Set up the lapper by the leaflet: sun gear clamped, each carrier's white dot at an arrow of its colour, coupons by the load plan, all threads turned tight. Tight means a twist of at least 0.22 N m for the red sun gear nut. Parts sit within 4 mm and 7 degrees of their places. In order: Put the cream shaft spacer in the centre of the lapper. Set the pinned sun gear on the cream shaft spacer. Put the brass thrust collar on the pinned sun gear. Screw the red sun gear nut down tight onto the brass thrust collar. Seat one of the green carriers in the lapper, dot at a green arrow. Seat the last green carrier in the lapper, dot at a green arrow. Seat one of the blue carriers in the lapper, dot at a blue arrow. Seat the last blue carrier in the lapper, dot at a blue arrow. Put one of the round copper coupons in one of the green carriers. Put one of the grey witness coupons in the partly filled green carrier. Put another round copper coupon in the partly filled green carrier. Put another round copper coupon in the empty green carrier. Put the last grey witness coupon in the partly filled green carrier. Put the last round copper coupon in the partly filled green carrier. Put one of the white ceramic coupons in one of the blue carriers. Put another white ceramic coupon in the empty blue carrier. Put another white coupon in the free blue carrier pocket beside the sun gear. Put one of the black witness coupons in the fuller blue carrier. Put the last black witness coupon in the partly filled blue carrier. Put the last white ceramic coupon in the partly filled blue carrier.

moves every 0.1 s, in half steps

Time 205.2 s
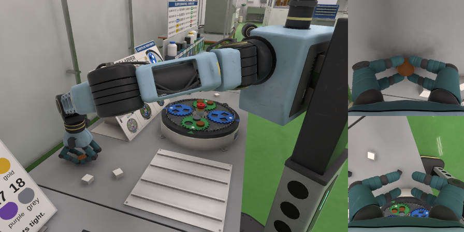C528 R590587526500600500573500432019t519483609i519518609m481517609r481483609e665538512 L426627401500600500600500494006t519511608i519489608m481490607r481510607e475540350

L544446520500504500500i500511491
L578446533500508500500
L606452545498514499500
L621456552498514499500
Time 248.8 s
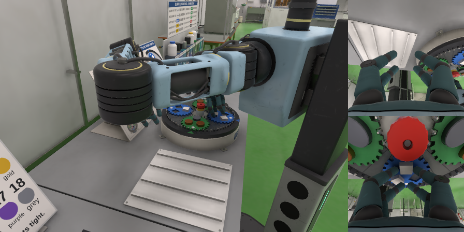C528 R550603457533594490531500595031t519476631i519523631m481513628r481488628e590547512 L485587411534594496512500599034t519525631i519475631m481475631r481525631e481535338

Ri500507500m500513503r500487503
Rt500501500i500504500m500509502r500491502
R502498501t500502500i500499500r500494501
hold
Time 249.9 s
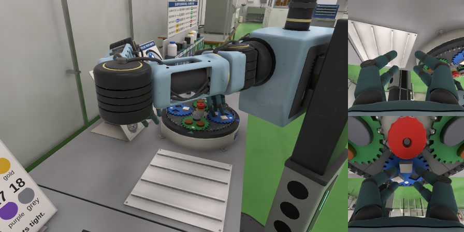C528 R550601457533594490531500595034t519475631i519525631m481525631r481476631e590546512 L485587411534594496512500599034t519525631i519475631m481475631r481525631e481535338

R514462527500512500500
R526468553500526500500
R537478578500538500500t500498500i500502500m500502500r500497500
R544486597500546500500
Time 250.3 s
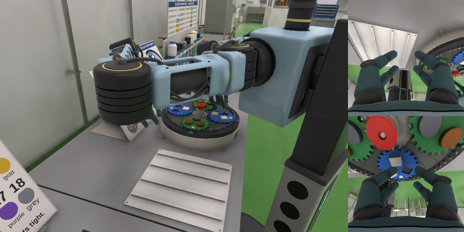C528 R553596464531594486542500591035t519475631i519526631m481525631r481475631e598544517 L485587410534594496512500599034t519525631i519475631m481475631r481525631e481535338

R546492602500548500500m500502500
R548496603500550500500
R548500603501550498500
R548504603501550498500
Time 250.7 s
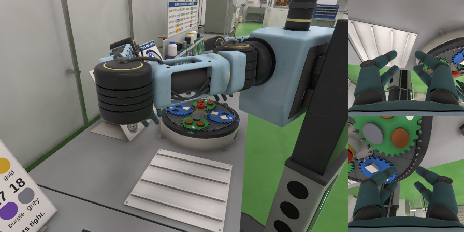C528 R560595481525594477566501576038t519473631i519527631m481527631r481473631e617543522 L485587411534594496512500599034t519525631i519475631m481475631r481525631e481535338

R546510602501548498500
R546520602501548498500
R544532601501550498500
R542542600500550500500
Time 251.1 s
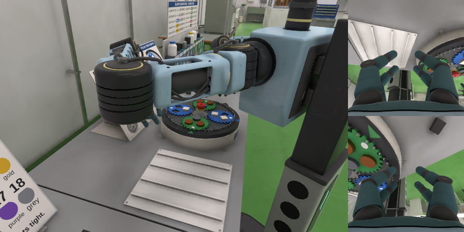C528 R566597497519594471584500554038t519473631i519527631m481527631r481473631e632543523 L485587411534594496512500599034t519525631i519475631m481475631r481525631e481535338

R539550598502550501500
R538558593503546499500e550504490
R535562582503542499500
R524562557503530499500
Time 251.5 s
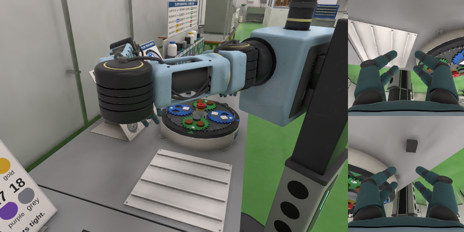C528 R572606513510594467595500530038t519473631i519527631m481527631r481473631e642544521 L485587411534594496512500599034t519525631i519475631m481475631r481525631e481535338

R515556530
R506538513
hold
hold
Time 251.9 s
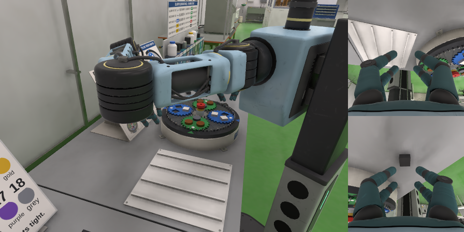C528 R574614517508594467597500523038t519473631i519527631m481527631r481473631e643546521 L485587411534594496512500599034t519525631i519475631m481475631r481525631e481535338

hold
R501500498
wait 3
R499498497
hold
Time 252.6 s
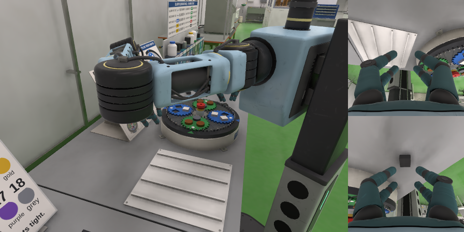C528 R573614517508594467597500523038t519473631i519527631m481527631r481473631e643546521 L485587411534594496512500599034t519525631i519475631m481475631r481525631e481535338

hold
hold
R500514496
R500528493
R500536493
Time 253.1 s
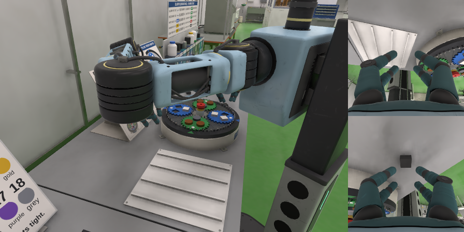C528 R573616516508594467597500523038t519473631i519527631m481527631r481473631e642547521 L485587411534594496512500599034t519525631i519475631m481475631r481525631e481535338

R500534496i500499500
R501528498t500504499i500493498m500493498r500506499
R501520498t500502500i500498500m500498500r500502500
Rt500505499i500492498m500492498r500508498
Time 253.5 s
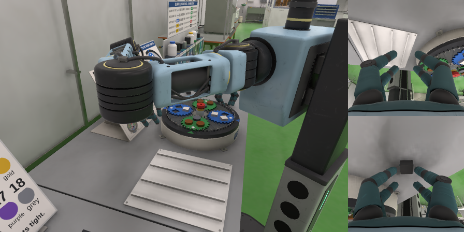C528 R573621516508594467597500523032t519475630i519524630m481523630r481475630e641548521 L485587411534594496512500599034t519525631i519475631m481475631r481525631e481535338

Rt500500501i500501501m500502501r500499501
Rm500502501r500499501
Rt500504501i500496501m500497501r500503501
Rt500507500m500494500r500506500
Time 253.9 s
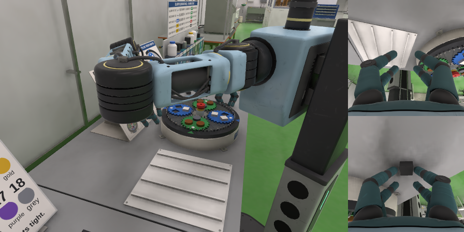C528 R573621516508594467597500523030t519477631i519523631m481523631r481476631e641549521 L485587411534594496512500599034t519525631i519475631m481475631r481525631e481535338

Rt500505498i500492498m500492498r500508498
Rt500511496i500483494m500483494r500516494
Rt500516494i500475489m500477490r500523490
Rt500516494i500475489m500480491r500520491
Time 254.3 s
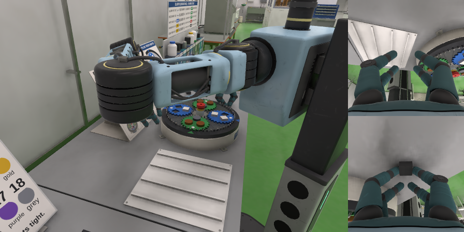C528 R573621516508594467597500523020t519482630i519518631m481507626r481492626e641549521 L485587411534594496512500599034t519525631i519475631m481475631r481525631e481535338

Rt500517494i500474488r500513494
R503494499m500489495r500511495
R501488498
R502470497500498500500
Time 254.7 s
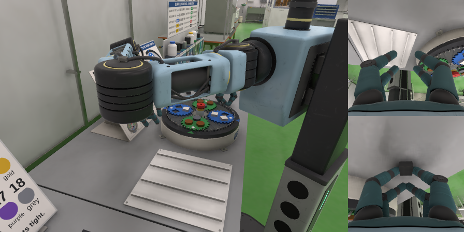C528 R573621516508594467597500523020t519482630i519518631m481505626r481494626e641548521 L485587411534594496512500599034t519525631i519475631m481475631r481525631e481535338

R499452490500496500500
R496434465500490500500
R491424437500484500500
R486418410500478500500
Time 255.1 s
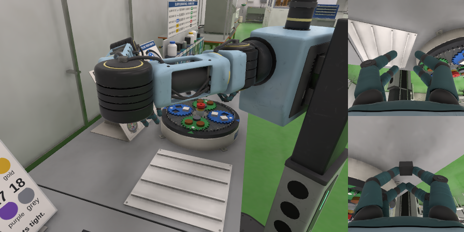C528 R572610510510594468596500529020t519482630i519518631m481505626r481494626e642546521 L485587411534594496512500599034t519525631i519475631m481475631r481525631e481535338

R484418395498474499500
R481424384498470499500
R480430378498468499500e444484511
R477444372498468499500e428486511
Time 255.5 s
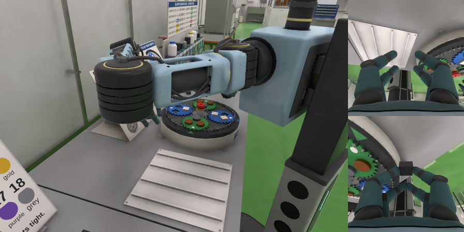C528 R569598491515594470590500544020t519482630i519518631m481505626r481494626e637543522 L485587411534594496512500599034t519525631i519475631m481475631r481525631e481535338

R473458367498466499500e407490507
R468476364498466499500
R468492364497466501500
R469506374497468501500
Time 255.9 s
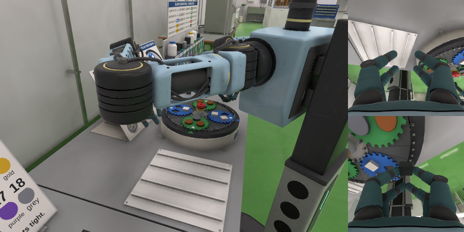C528 R563594470521594474580499560020t519482630i519518631m481505626r481494626e621542523 L485587411534594496512500599034t519525631i519475631m481475631r481525631e481535338

R473518390497472501500
R483530424
R492538458497490501500
R499530483
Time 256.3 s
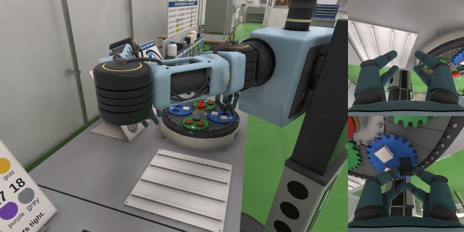C528 R560598458524594475573499568020t519482630i519518631m481505626r481494626e607546520 L485587410534594496512500599034t519525631i519475631m481475631r481525631e481535338

hold
hold
hold
hold
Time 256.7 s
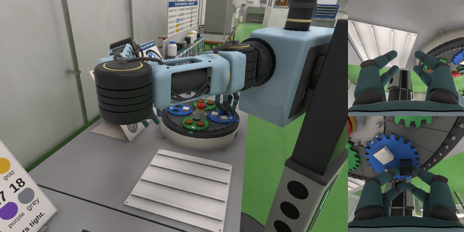C528 R560600458524594475573500569020t519482630i519518631m481505626r481494626e607547519 L485587411534594496512500599034t519525631i519475631m481475631r481525631e481535338

R503500499
hold
hold
R504500500
hold
R504500500
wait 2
R503502499
R503504499
